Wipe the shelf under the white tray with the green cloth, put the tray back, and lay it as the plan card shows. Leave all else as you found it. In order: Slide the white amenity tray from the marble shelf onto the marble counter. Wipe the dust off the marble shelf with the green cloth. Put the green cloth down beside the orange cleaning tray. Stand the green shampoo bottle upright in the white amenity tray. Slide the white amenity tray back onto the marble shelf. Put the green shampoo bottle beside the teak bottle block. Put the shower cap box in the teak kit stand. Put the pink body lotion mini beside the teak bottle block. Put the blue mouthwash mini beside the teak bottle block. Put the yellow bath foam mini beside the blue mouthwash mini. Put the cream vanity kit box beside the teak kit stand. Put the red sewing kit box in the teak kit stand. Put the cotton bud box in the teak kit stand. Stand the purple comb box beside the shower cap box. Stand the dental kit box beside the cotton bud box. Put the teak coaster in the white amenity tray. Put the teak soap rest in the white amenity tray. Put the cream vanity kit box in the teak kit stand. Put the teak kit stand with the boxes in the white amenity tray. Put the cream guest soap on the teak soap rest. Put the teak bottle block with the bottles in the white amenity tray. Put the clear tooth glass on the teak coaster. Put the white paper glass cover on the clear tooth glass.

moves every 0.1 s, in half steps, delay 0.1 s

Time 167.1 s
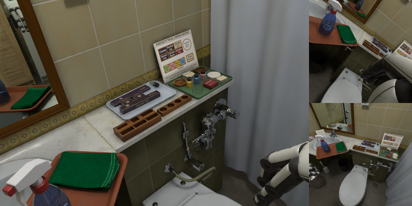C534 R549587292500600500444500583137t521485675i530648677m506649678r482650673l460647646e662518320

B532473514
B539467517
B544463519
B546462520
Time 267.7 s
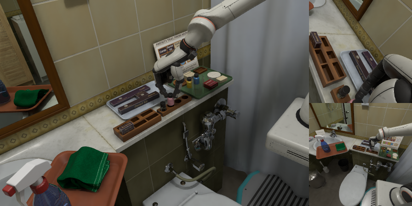C534 R504628455502600500405502531007t522546677i522583678m509564589r486560580l469559572e627519429

hold
R501502501499500499500
R503506500
R503508500
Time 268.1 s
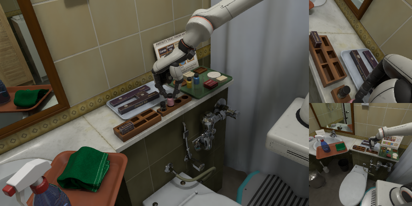C534 R504629455503600499405504531007t522546677i522583678m509564589r486560580l469559572e626519429

R503510500
R501510501
R501508501
R501508501
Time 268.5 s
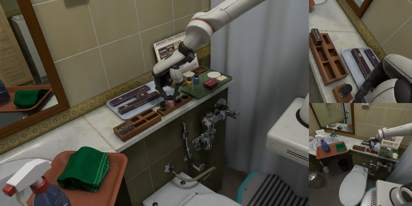C534 R504631455503600499405504531007t522546677i522583678m509564589r486560580l469559572e625519429

R503508500
R503506500
R503502500
hold
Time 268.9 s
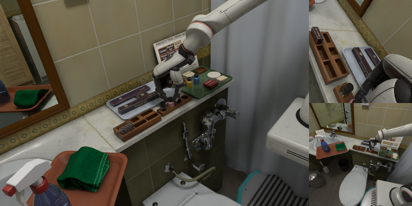C534 R504632455503600499405504531007t522546677i522583678m509564589r486560580l469559572e624520429

hold
Rt501509498i501492498r500501499
Rt500503499i500497499r500501500
Rt500499500i500501500r500499500
Rt500498500r500499500
